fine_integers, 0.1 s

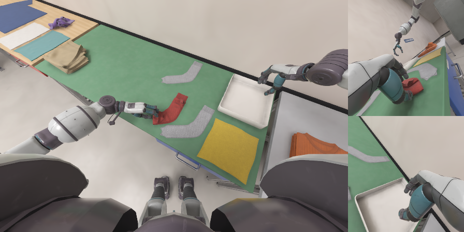R 535 -480 1026, 1 0 -100, 100 1 1, 55, tips 21 20 153, 30 96 155, 6 96 154. L 452 135 852, 2 -62 -79, -3 79 -62, 40, tips 21 -28 153, 30 -88 154, 6 -88 154. Base. Head 0 63. Camera 111 0 1514, 45 0 -89, 0 -100 0
53483,-47993,102647,22088,22285,99,5545,2122,2018,15303,2984,9577,15453,552,9629,15420,45164,13546,85168,-555,29580,-10223,4002,2142,-2753,15290,2982,-8784,15429,596,-8808,15425,0,0,0,8,10986

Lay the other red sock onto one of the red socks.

53485,-48015,102615,22090,22289,96,5584,2108,1986,15305,2983,9598,15455,553,9679,15444,45213,12693,83919,-652,29586,-10257,4048,2158,-2743,15289,2985,-8805,15431,591,-8865,15403,-8,0,-2,5,10986
